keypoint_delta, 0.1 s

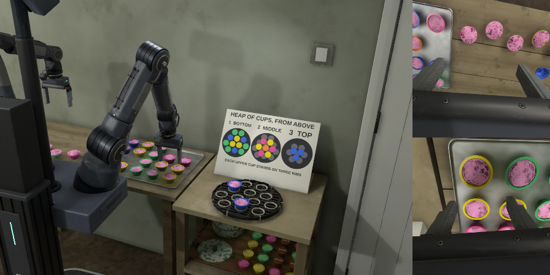R -141 797 1553, 4 99 11, -96 1 27, 75. L -662 613 1746, 0 100 0, -95 0 30, 110. Base. Camera 1644, 1 41 91, 100 -2 0

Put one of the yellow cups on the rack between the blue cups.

R451501521498500512493499486 L500500500500500500500500500
